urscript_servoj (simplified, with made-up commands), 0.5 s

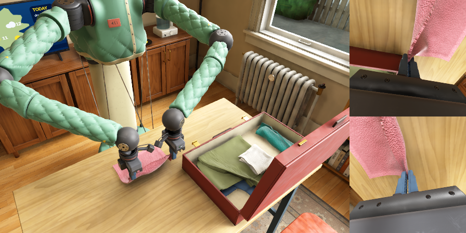R joints 80 51 -101 94 82 -72 -43, 785 -343 96, -1 0 -100, 100 -6 -1, 5. L joints 81 9 -103 77 84 -74 -24, 796 -146 97, 0 0 -100, -100 6 0, 3. Torso joints 764. Base. Camera 1410 -602 939, -62 47 -63, 60 80 1
right: servoj([1.3908, 0.8966, -1.7630, 1.6341, 1.4376, -1.2587, -0.7446])
right: rq_move(243)
left: servoj([1.4054, 0.1617, -1.7898, 1.3432, 1.4684, -1.2990, -0.4183])
left: rq_move(247)
set_torso([0.764])
set_base([0.000, 0.000, 0.0000])

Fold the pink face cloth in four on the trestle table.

right: servoj([1.3868, 0.8917, -1.7621, 1.6247, 1.4346, -1.2540, -0.7469])
right: rq_move(240)
left: servoj([1.4020, 0.1584, -1.7902, 1.3322, 1.4642, -1.2950, -0.4245])
left: rq_move(242)
